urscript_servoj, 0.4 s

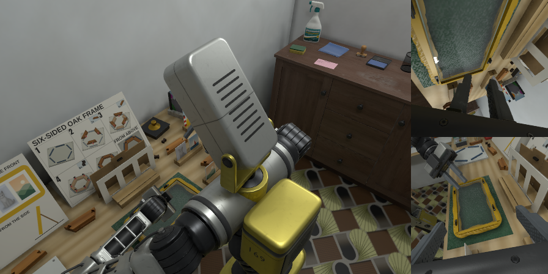R joints 18 32 4 101 96 -100 118, 411 -195 187, 3 88 -47, 100 -3 0, 110. L joints 48 48 -82 135 23 -56 -4, 357 31 110, 48 -54 -69, 84 5 55, 26. Torso joints 444. Base. Camera -233 399 1014, 52 -52 -67, -72 -69 -3
servoj([0.3099, 0.5564, 0.0676, 1.7634, 1.6825, -1.7390, 2.0598]) # right
rq_move(0) # right
servoj([0.8426, 0.8324, -1.4325, 2.3526, 0.4006, -0.9784, -0.0668]) # left
rq_move(195) # left
set_torso([0.444])
set_base([0.000, 0.000, 0.0000])

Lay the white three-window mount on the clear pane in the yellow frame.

servoj([0.3104, 0.5564, 0.0674, 1.7624, 1.6827, -1.7394, 2.0595]) # right
servoj([1.1318, 0.7885, -1.3491, 2.0896, 1.0528, -0.9495, -0.3300]) # left
set_base([0.000, 0.000, -0.0002])
